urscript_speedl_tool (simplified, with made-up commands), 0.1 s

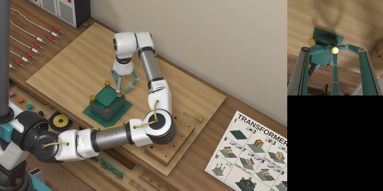R -1 1418 1069, 0 100 0, 69 0 -73, 19, tips 0 -16 198, 14 8 198, -14 8 199. Base. Camera 2343, 5 80 59, 100 -6 0

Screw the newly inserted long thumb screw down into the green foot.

speedl(in_tool([-0.008, 0.004, 0.000, 0.05, -0.06, 2.15]), a=5)
rq_move(249)
set_thumb([0.000, 0.000, 0.000])
set_index([0.000, 0.000, 0.000])
set_middle([0.000, 0.000, 0.000])
set_base([0.000, 0.000, 0.00])
